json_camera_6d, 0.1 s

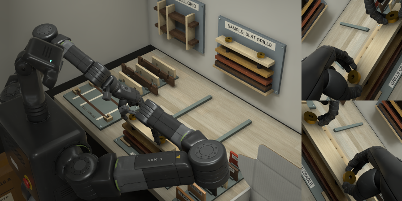R 36 133 1540, 5 79 61, 41 -57 71, 21, tips 16 29 124, 24 64 125, 6 67 125, -10 43 56, -22 42 51. L -69 58 1650, 5 80 60, -98 15 -11, 36, tips 16 -21 124, 24 -72 125, 6 -72 126, -10 -40 66, -21 -40 59. Base. Camera 2040, -6 -79 -61
{"right": {"position": [0.036, 0.133, 1.540], "rotation": [-0.910, -0.211, 0.356, 0.410, -0.570, 0.712], "gripper": 0.021, "thumb": [0.016, 0.029, 0.124], "index": [0.024, 0.064, 0.125], "middle": [0.006, 0.067, 0.125], "ring": [-0.010, 0.043, 0.056], "little": [-0.022, 0.042, 0.051]}, "left": {"position": [-0.069, 0.058, 1.650], "rotation": [0.179, 0.585, -0.791, -0.982, 0.151, -0.111], "gripper": 0.036, "thumb": [0.016, -0.021, 0.124], "index": [0.024, -0.072, 0.125], "middle": [0.006, -0.072, 0.126], "ring": [-0.010, -0.040, 0.066], "little": [-0.021, -0.040, 0.059]}, "base": [0.000, 0.000, 0.000]}

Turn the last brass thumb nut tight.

{"right": {"position": [0.038, 0.133, 1.539], "rotation": [-0.876, -0.248, 0.414, 0.479, -0.552, 0.682], "gripper": 0.007, "thumb": [0.017, 0.042, 0.120], "index": [0.022, 0.054, 0.122], "middle": [0.006, 0.059, 0.122], "ring": [-0.010, 0.044, 0.056], "little": [-0.022, 0.042, 0.051]}, "left": {"position": [-0.068, 0.057, 1.649], "rotation": [0.259, 0.577, -0.774, -0.964, 0.201, -0.173], "gripper": 0.036, "thumb": [0.015, -0.020, 0.124], "index": [0.024, -0.072, 0.125], "middle": [0.006, -0.072, 0.125], "ring": [-0.010, -0.040, 0.066], "little": [-0.021, -0.040, 0.060]}, "base": [0.000, 0.000, 0.000]}
